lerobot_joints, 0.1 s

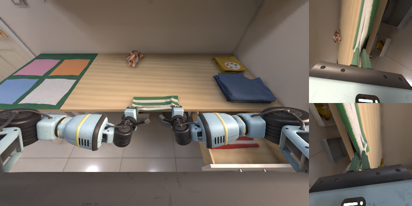R joints 93 31 -108 115 -7 -84 16, 540 -111 814, 90 0 -44, 44 -1 90, 8. L joints 93 34 -108 117 -9 -78 16, 530 102 814, 89 -11 -44, -45 0 -90, 7. Torso joints 405. Base. Head 0 52. Camera 190 0 1303, 62 0 -78, 0 -100 0
{"right_j1.pos": 93.3, "right_j2.pos": 31.3, "right_j3.pos": -107.6, "right_j4.pos": 114.7, "right_j5.pos": -6.7, "right_j6.pos": -84.1, "right_j7.pos": 16.1, "right_grip.pos": 8, "left_j1.pos": 93.2, "left_j2.pos": 34.0, "left_j3.pos": -107.9, "left_j4.pos": 117.3, "left_j5.pos": -9.0, "left_j6.pos": -77.9, "left_j7.pos": 15.9, "left_grip.pos": 7, "t1.pos": 404.6, "forward.pos": 0.0, "left.pos": 0.0, "turn_left.pos": 0.0, "pan.pos": 0.0, "tilt.pos": 51.5}

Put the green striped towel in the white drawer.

{"right_j1.pos": 96.8, "right_j2.pos": 32.7, "right_j3.pos": -104.5, "right_j4.pos": 118.4, "right_j5.pos": 3.9, "right_j6.pos": -83.9, "right_j7.pos": 11.9, "right_grip.pos": 6, "left_j1.pos": 97.5, "left_j2.pos": 35.1, "left_j3.pos": -106.0, "left_j4.pos": 120.8, "left_j5.pos": 2.4, "left_j6.pos": -77.7, "left_j7.pos": 12.8, "left_grip.pos": 6, "t1.pos": 405.2, "forward.pos": 0.0, "left.pos": 0.0, "turn_left.pos": 0.0, "pan.pos": 0.0, "tilt.pos": 51.5}
